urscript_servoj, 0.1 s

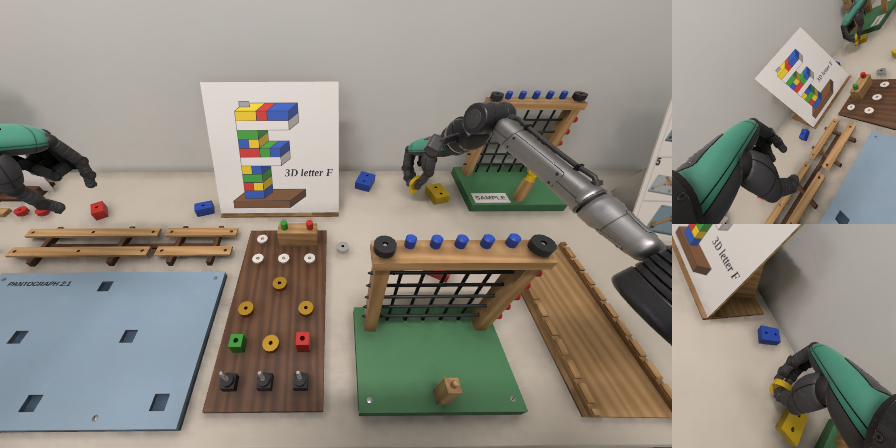R joints 73 30 -52 61 66 -61 -14, 702 -185 823, 0 0 -100, 84 55 0, 2, tips 15 37 124, 23 55 125, 5 54 125, -10 42 56, -22 41 51. L joints 15 61 22 110 80 -79 -15, 498 399 962, 13 -6 -99, -89 43 -15, 23, tips 16 -20 124, 15 -73 126, 6 -43 74, -10 -40 66, -21 -39 60. Torso joints 191. Base. Head 0 35. Camera 170 0 1237, 69 0 -72, 0 -100 0
servoj([1.2758, 0.5227, -0.9071, 1.0621, 1.1527, -1.0599, -0.2465]) # right
rq_move(250) # right
set_thumb([0.015, 0.037, 0.124]) # right
set_index([0.023, 0.055, 0.125]) # right
set_middle([0.005, 0.054, 0.125]) # right
set_ring([-0.010, 0.042, 0.056]) # right
set_little([-0.022, 0.041, 0.051]) # right
servoj([0.2641, 1.0647, 0.3865, 1.9122, 1.3950, -1.3706, -0.2666]) # left
rq_move(194) # left
set_thumb([0.016, -0.020, 0.124]) # left
set_index([0.015, -0.073, 0.126]) # left
set_middle([0.006, -0.043, 0.074]) # left
set_ring([-0.010, -0.040, 0.066]) # left
set_little([-0.021, -0.039, 0.060]) # left
set_torso([0.191])
set_base([0.000, 0.000, 0.0000])
set_head([0.0017, 0.6163])

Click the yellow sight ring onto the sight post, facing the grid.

servoj([1.2841, 0.5215, -0.9059, 1.0604, 1.1552, -1.0720, -0.2450]) # right
rq_move(255) # right
set_thumb([0.017, 0.060, 0.115]) # right
set_index([0.021, 0.044, 0.121]) # right
set_middle([0.005, 0.043, 0.119]) # right
set_ring([-0.010, 0.043, 0.056]) # right
set_little([-0.022, 0.042, 0.050]) # right
set_middle([0.006, -0.044, 0.074]) # left
set_base([0.000, 0.000, -0.0001])
